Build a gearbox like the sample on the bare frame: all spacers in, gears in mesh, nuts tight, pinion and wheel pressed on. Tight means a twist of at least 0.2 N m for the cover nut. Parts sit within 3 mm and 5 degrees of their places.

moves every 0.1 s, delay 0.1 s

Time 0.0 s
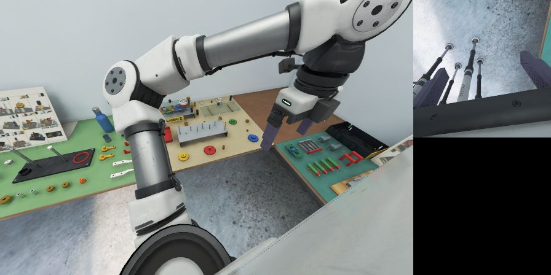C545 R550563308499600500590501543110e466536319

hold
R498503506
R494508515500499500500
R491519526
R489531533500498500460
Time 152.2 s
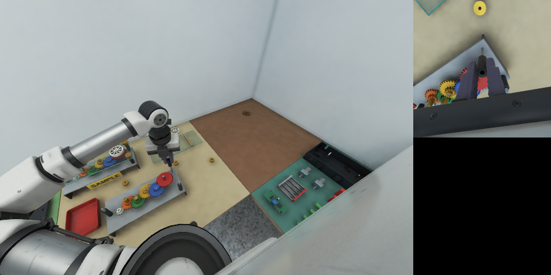C545 R466620332500600499598500518015e408569264

hold
hold
R500510500
R500521500
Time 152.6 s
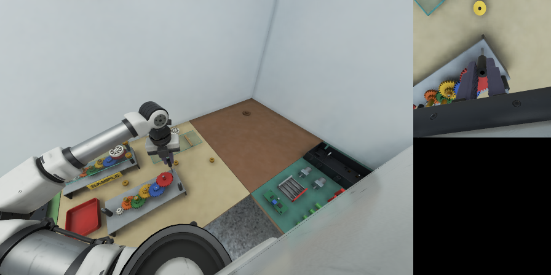C545 R466621332500600499598500517015e408569264

R500527501
R500527501
R499520500
R499511500500500500514
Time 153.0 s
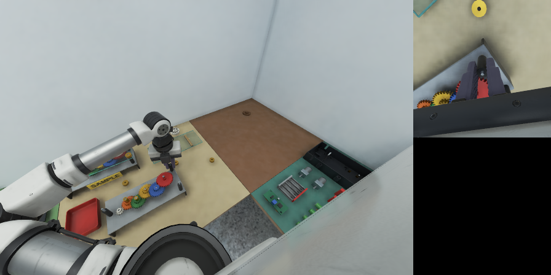C545 R466631332500600499598500517015e407574264

R500504500500500500509
hold
hold
R500500500
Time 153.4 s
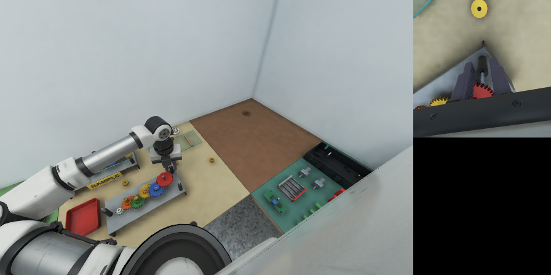C545 R466634332501600499598500517024e407576264

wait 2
R500487500
R500474502500499500500
R498471511500491500500
R496477521500481500500
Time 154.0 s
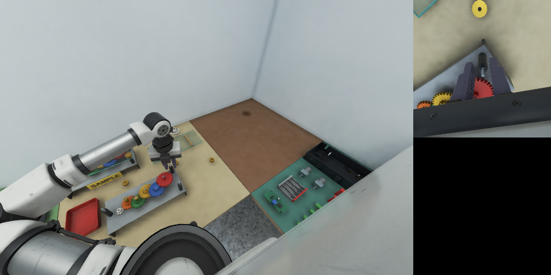C545 R466630332500600499598500518024e407573264

R494490532500471500500
R493502539500464500510
R492508541500462500500
R492509541501461500500
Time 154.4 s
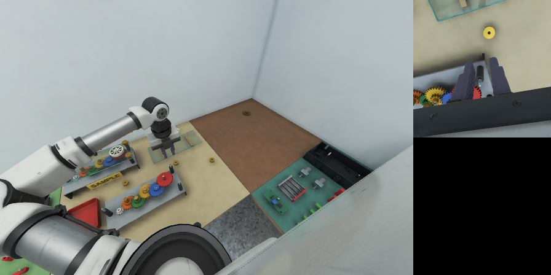C545 R464623343500600499587500549024e410568273

R492509542501461500500
R492509542501461500500
R491510542500461501500
R491509542500461501500
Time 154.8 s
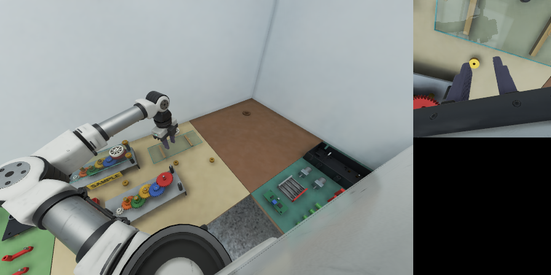C545 R460627361501600499546500589034e415568285

R492509542501461500500
R492510540501461500500
R493513536501464500500
R494517530500468501500
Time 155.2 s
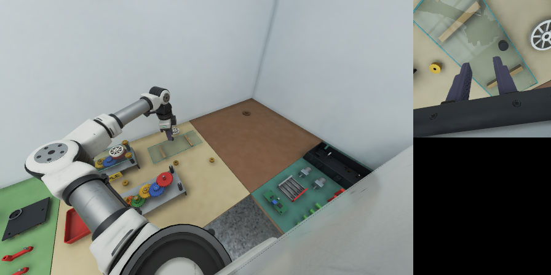C545 R457631381501600499482501598034e422569298

R496518518500477501500
R498516506501487501500
R499510501501494500500
hold
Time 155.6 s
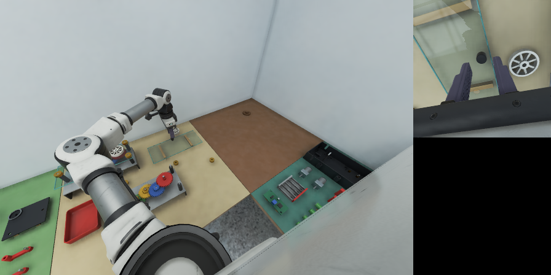C545 R455638389500600499449501586034e427573304

hold
hold
hold
hold
R500506498
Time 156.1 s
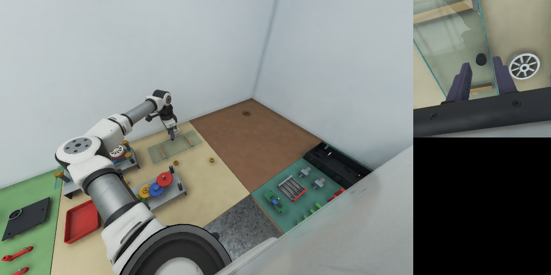C545 R455639389500600499448501585034e427573304

R501511497
R500516498
R500517500
R500513500
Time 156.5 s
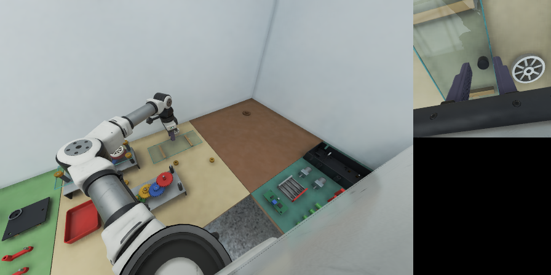C545 R455643389500600499448501585034e426575304

R500507500
hold
hold
R500500500500501500466
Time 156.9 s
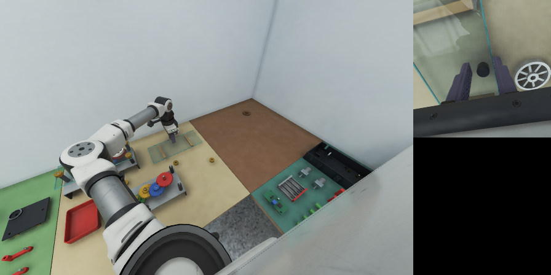C545 R455647389500600499448501585034e426577304

hold
hold
hold
hold
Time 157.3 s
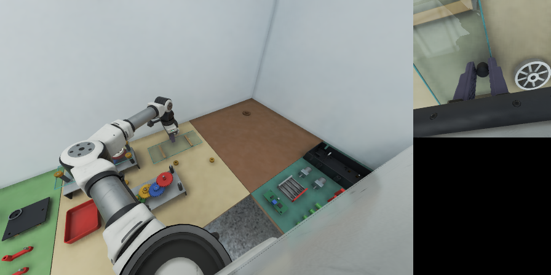C545 R455647389500600499449501586017e426577304

hold
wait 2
R500487499
R500472498e498488496
R499459492e495484492
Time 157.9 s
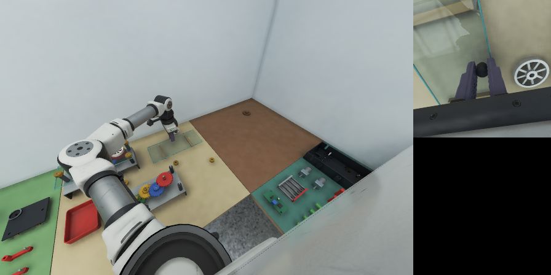C545 R455643388500600499449501586017e426576303

R497454484e491477484
R494456474e486477476
R492462465e483480470
R491472458e481482463
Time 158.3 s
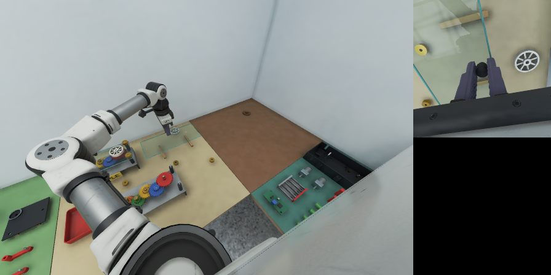C545 R453625380500600500449500586017e422567297

R490480453e480488458
R489487450e481491455
R489492449e482494451
R489496448
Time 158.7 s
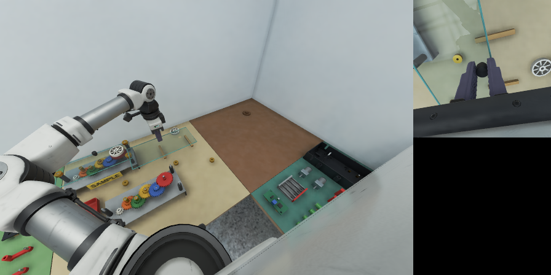C545 R449617360500600500449500586017e414561279

R489498448
R488498448
R488498448
R489498448
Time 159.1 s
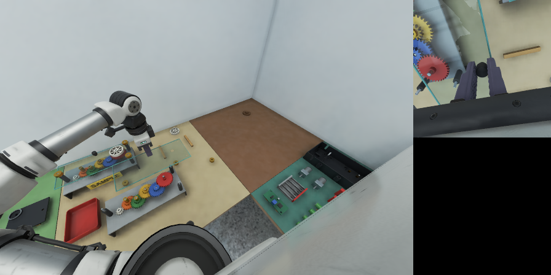C545 R444616338500600500449500586017e408560257

R490500449
R491505457
R492510467
R496514482
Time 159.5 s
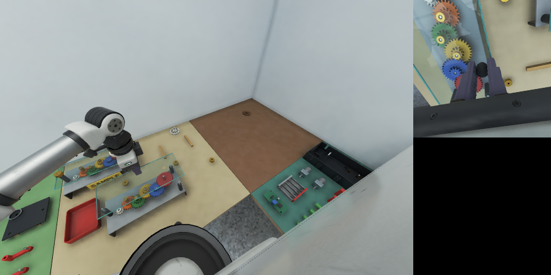C545 R440616320500600500449500586017e408562235

R499515494500500500500
R500509500
hold
hold
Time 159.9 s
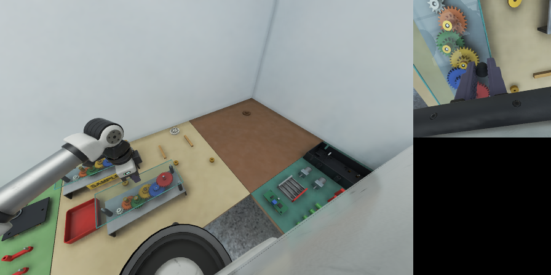C545 R439622315500600500449500586017e408565230

R500500500
R500501499
R500503498
R501504498
R500504499
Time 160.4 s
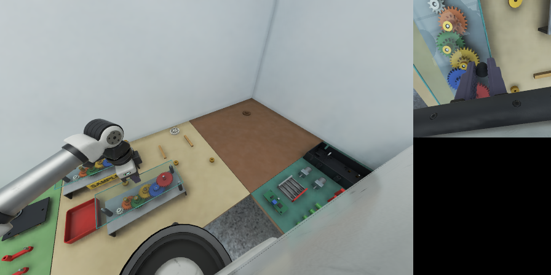C545 R439622315500600500449500586017e408565230

R500504500
R500504500
R500505500
R500505500
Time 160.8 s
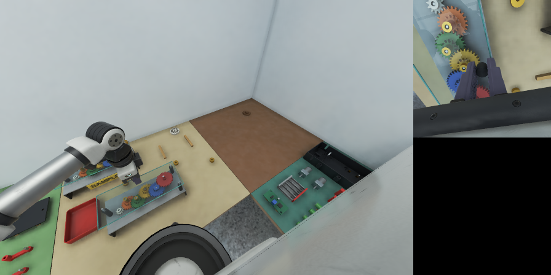C545 R439624314500600500449500586017e408566229

R500505500
R500504500
R500504500
R500504500
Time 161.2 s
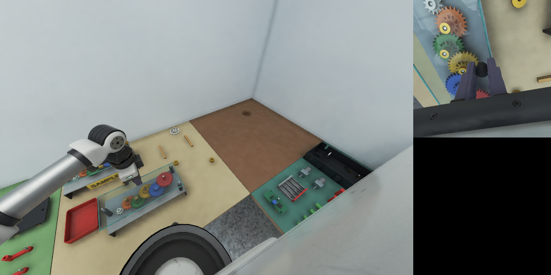C545 R439627314500600500449500586017e408567230

R500503500
hold
hold
R500499500500500500500
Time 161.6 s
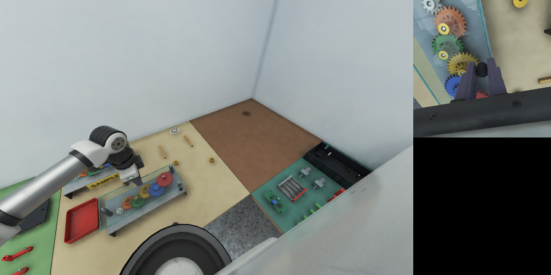C545 R439628315501600500449501586017e407567230

hold
hold
R500500500
R500500500500500500515
R500500500500500500509
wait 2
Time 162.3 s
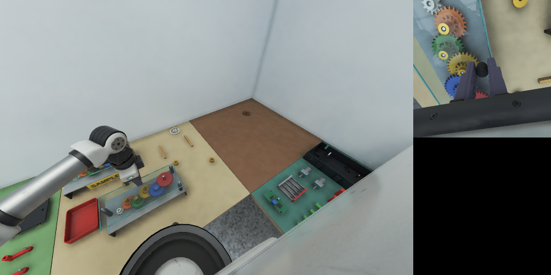C545 R439628315501600500449501586025e408567230

hold
hold
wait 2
R500489500
R499478500500498500500
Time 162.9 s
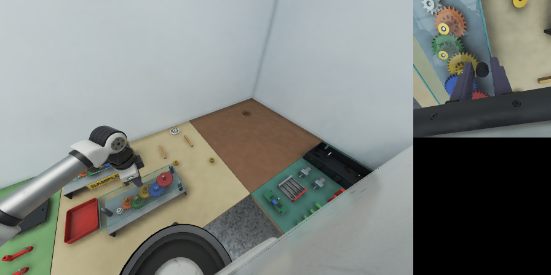C545 R439627315501600500449501586026e408567230

R489473503500486500500
R477476508500473500500
R467490512500466500500
R462506514500464500516
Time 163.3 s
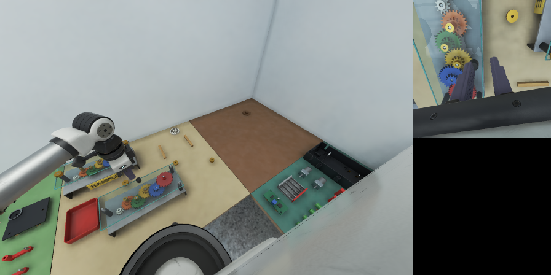C545 R432617317500600500428500569026e409562230

R462518513500463500500
R466526512500464500500
R474534509500464500500
R482539506500465500500
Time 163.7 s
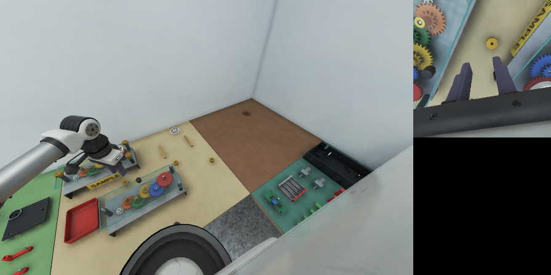C545 R418624322501600499404501528033e408562233

R490538504500469501500
R495533502500474501500
R498524500501482501500
R500517500501491500500
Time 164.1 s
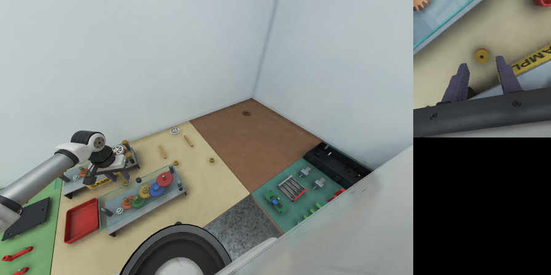C545 R413641324501600499402501478042e407568235

R500509500500496500500
hold
hold
hold
R501504500
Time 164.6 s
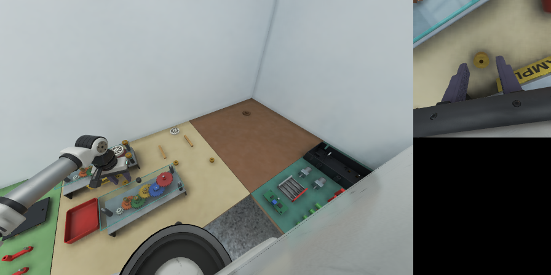C545 R413644324501600499404501472042e406570235

R502509499
R502512499
R501511500
R500508500
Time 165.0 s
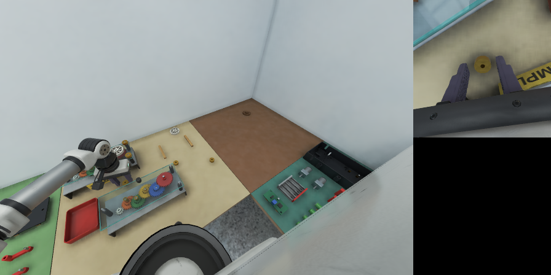C545 R414647324501600499404501473042e406571235

R500505500
hold
hold
R500500500500500500460
R500500500500500500460
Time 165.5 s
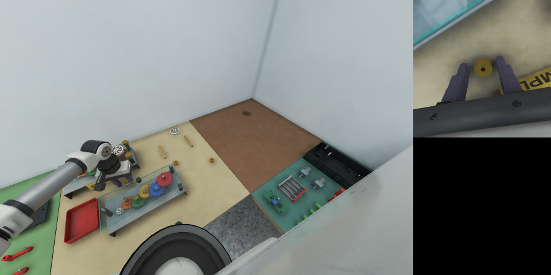C545 R414650324501600499404501473042e406572236

R500500500500500500460
R500500500500500500461
hold
hold
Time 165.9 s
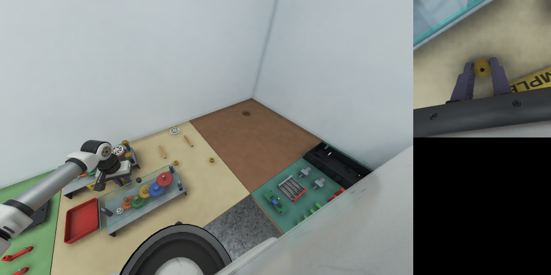C545 R414650324501600499404501473025e406572236

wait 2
R500487500500502500500
R500473498500503500500
R501461494500505500500
R502455488500507500500e505482484
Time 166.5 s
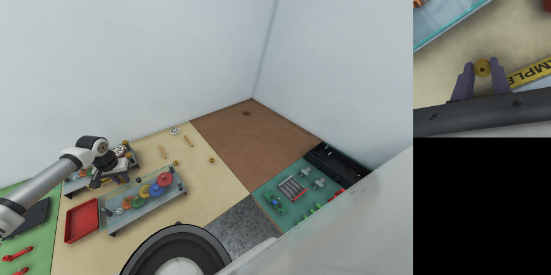C545 R414642323501600499403501476025e406569235

R503454479500509500500e508480476
R503459471500509500500e510482469
R504467463500509500500
R505474457500509499500
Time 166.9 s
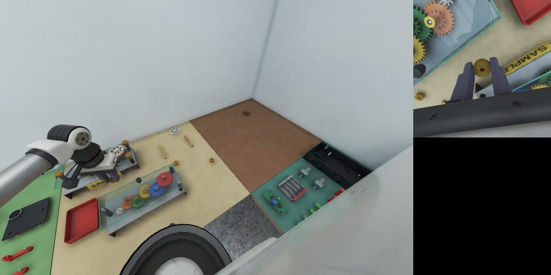C545 R415624313500600500401500488025e410561225

R506478454499509499500
R506483455499509499500
R504497463499508500500
R503511474500506500500
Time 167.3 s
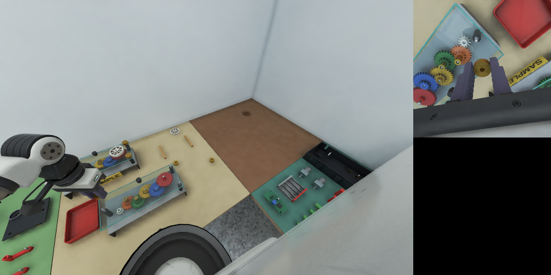C545 R417616294501600500400501502025e418558206

R501517486499504500500
R500516496
R500510500500501500500
hold
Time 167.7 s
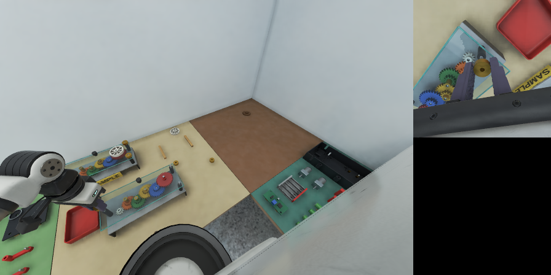C545 R418621289501600499400501507025e421562199

hold
hold
R500501500
R501502500
R501503500
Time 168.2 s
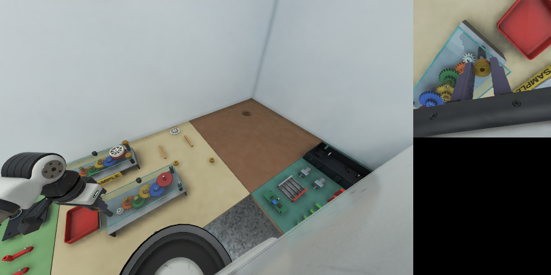C545 R418622289501600500400501507025e421562199

R500503500
R500504500
R500504499
R500504499
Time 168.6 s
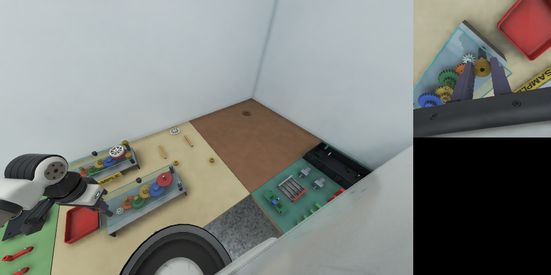C545 R418624289501600500400501507025e420563199

R500504500
R500504500
R500504500
R500503500
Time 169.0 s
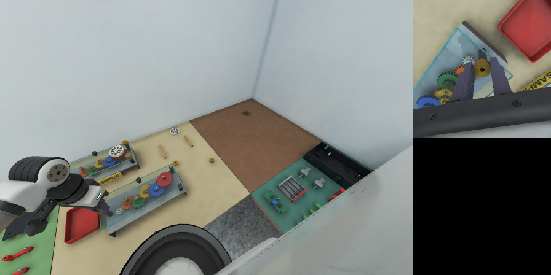C545 R418626289501600500400501507025e420564199

hold
hold
R500500500500523500500
R500500500500546500500
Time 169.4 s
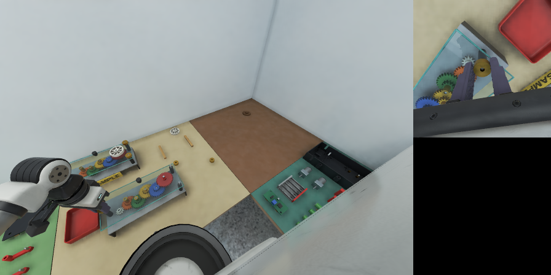C545 R418626289501600500400501507025e420564199

R501500500500555500500
R501500500500555500500
R501500500500556500500
R501500500500556500500
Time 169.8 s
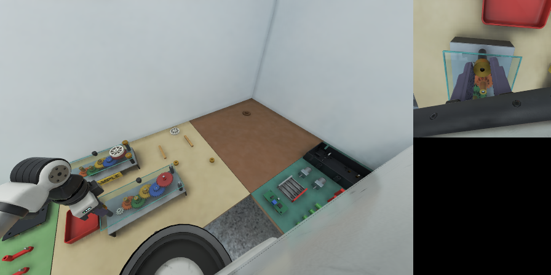C545 R418626289501600500431501573025e420568199

R501500500500556500500e498514501
R501500499500556500500
R502500499500555500500
R502500499500555500500
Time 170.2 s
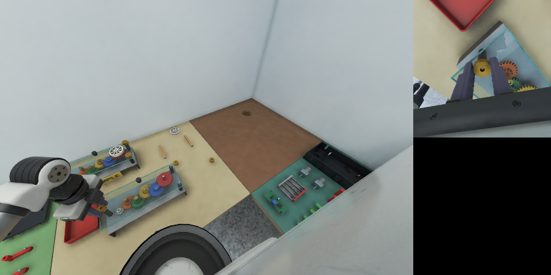C545 R418626289501600500508500600025e419573199

R502500499500556499500
R502500498499556499500
R501500498499556500500
R501500498499552500515
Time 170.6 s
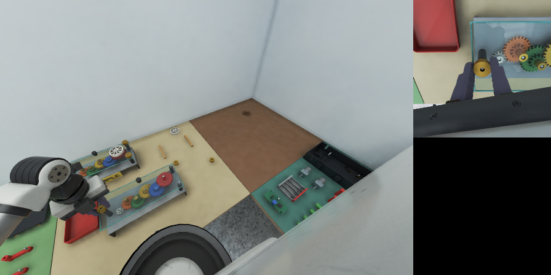C545 R418626289501600500572499570025e418577199

R501500498499532500509
R501500498499512500500
hold
hold
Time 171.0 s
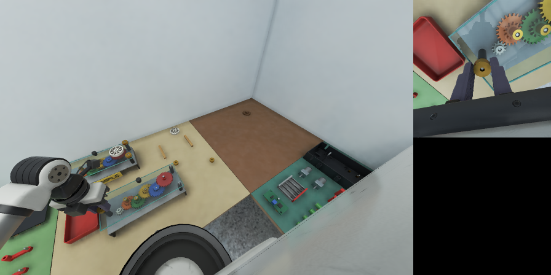C545 R418626289501600500599499517025e418579200

hold
hold
hold
R500500500500477500500
R500500500500454500500
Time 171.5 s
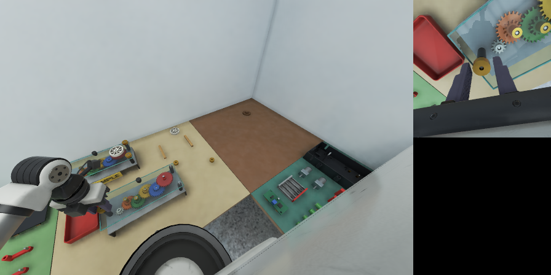C545 R418626289501600499599500516034e418578200

R500500500500445500500
R500500500500445500500
R500500500500445500500
R500500500500445500500e501495498
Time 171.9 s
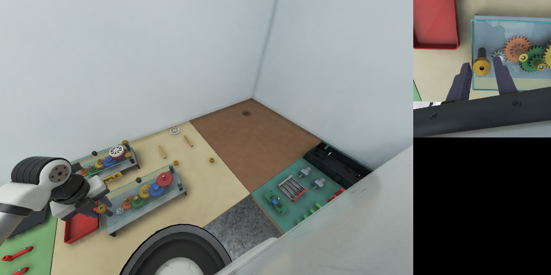C545 R418626289501600499562500579034e418575199

R500500500500445500500
R500500500500445500500
R500500500500445500500
R500500500500445500500
